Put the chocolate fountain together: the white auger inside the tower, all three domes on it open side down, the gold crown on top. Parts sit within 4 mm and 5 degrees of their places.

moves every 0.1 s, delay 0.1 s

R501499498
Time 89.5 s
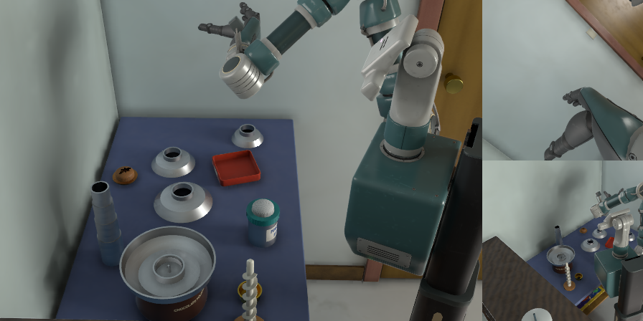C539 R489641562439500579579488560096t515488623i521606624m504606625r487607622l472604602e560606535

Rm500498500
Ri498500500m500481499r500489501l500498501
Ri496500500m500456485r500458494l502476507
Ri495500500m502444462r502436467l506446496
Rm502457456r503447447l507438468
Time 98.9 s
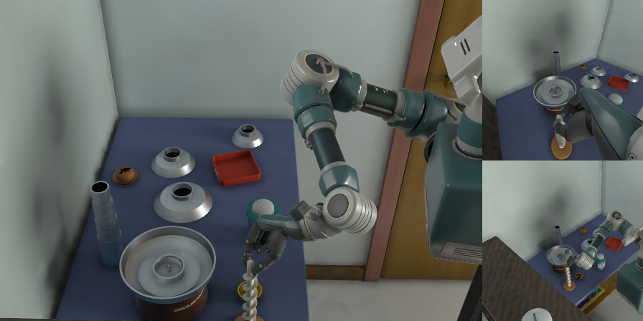C539 R503706433452581467443500582003t515533624i516558626m506544574r490540566l479539559e533650506

Rt501512497i502489497m500500497r500500497l501501497
R501499500m500500497r500500497
R501498500t501511497m500500497l500500498
R501495500m500500497r500500497l500500498
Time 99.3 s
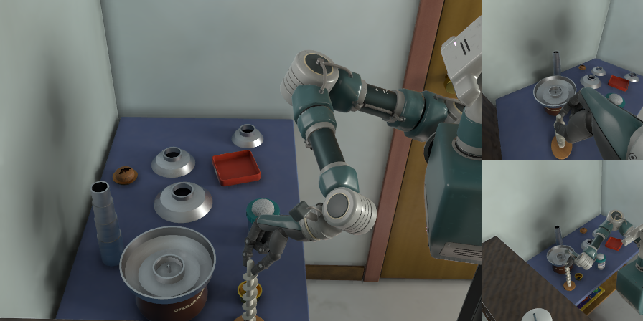C539 R503706433452581467443500582002t515534624i516558626m506544569r490540561l479540555e533650507

R501491500
R501488500m500500497r500501497l500501498
R501483500
R499478501500499500500t502511497m500500497r500501498l500501498
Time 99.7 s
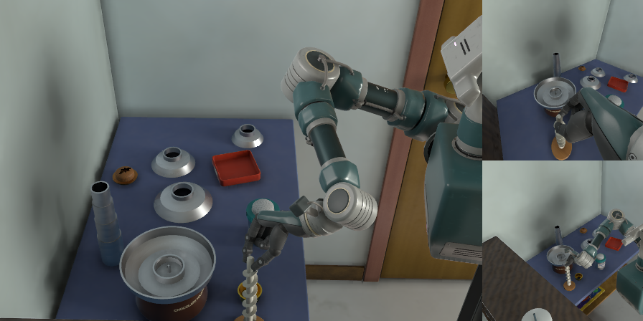C539 R503702433452581467443500582002t515534624i516558626m506544566r490540559l479540553e534647507

R494473504500497500500
R489468507500495500500
R482465511500493501500m500501498r500501499l500501499
R475464515500492501500
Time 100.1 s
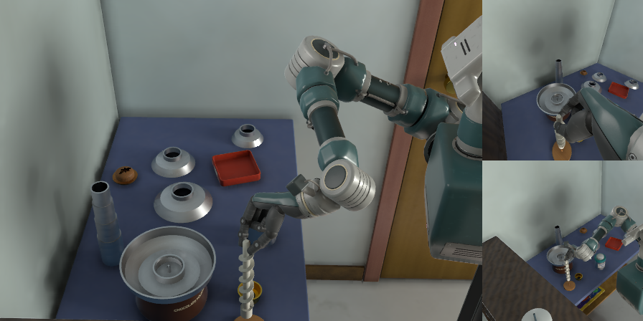C539 R500689435454581464439500579002t515534624i516558626m506544564r490541557l478541552e537642515

R468467519500492500500
R463470521500492500500r499501499
R460475523500491501500
R458479524500491501500
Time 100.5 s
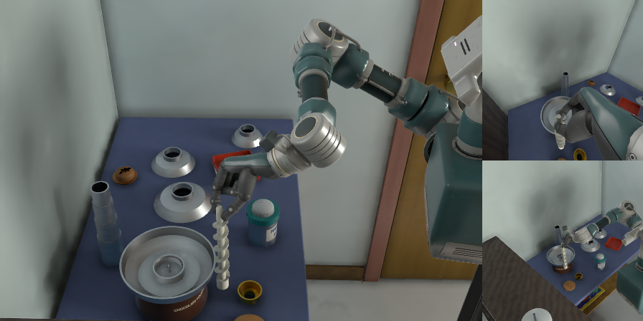C539 R487677442458581460431500572003t515534624i516558626m506545563r490542556l478542551e539641524

R459485524500491501500
R462492521500492501500
R468501517500494501500
R475509513500496501500
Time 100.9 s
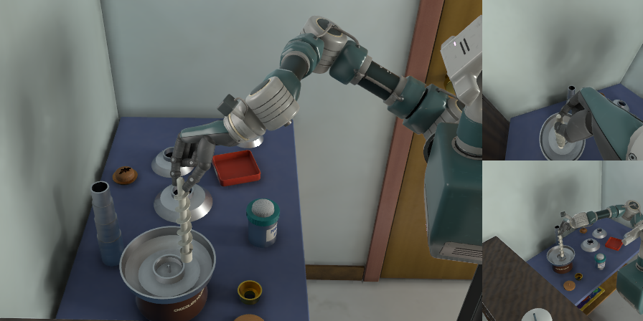C539 R467671453464581454421500561003t515534624i516558626m506545563r490542556l478542551e540646535

R484514508
R491516505500499500500
R496515502
R499512500
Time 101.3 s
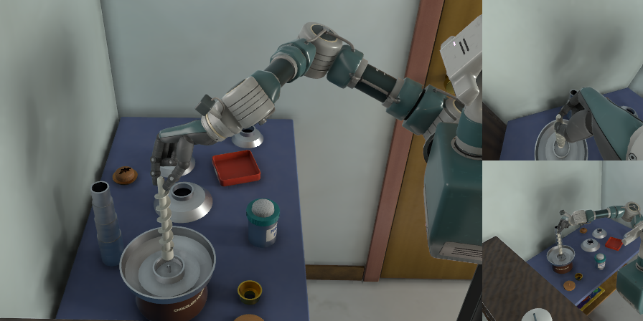C539 R461676457466581452419500559003t515534624i516558626m506545563r490542556l478542551e539649537

R501508499
hold
R501501498
hold
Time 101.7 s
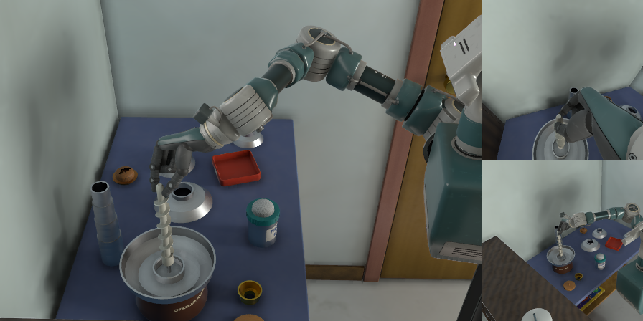C539 R460680457466581452419500559003t515534624i516558626m506545563r490542556l478542551e538651537

hold
R501499499
hold
hold
